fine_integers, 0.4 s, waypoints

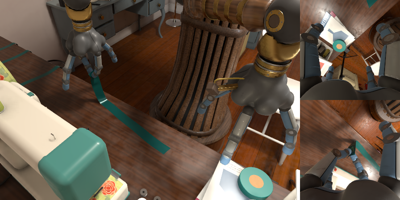R 630 -188 916, 0 -3 -100, 10 99 -3, 0, tips 0 -7 179, 116 0 177, 0 12 179, -115 0 177. L 628 373 983, 0 0 -100, 0 -100 0, 195, tips 0 110 179, 110 0 179, 0 -110 179, -110 0 179. Camera 1047 382 1409, -59 -42 -69, -58 81 0
62983,-18755,91589,1506,31357,-498,0,0,-712,17918,11590,2,17671,-1,1157,17917,-11533,2,17678,62836,37293,98282,-31386,20,35,19540,0,10970,17886,10980,-1,17880,0,-10980,17881,-10984,-1,17879

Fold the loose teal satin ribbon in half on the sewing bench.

64379,-10410,95589,1371,31391,-12,0,0,2112,15823,11580,2,17678,5,-2932,14708,-11543,2,17670,62820,37239,98328,-31401,16,18,19540,0,10970,17886,10980,-1,17880,0,-10981,17880,-10984,-1,17879
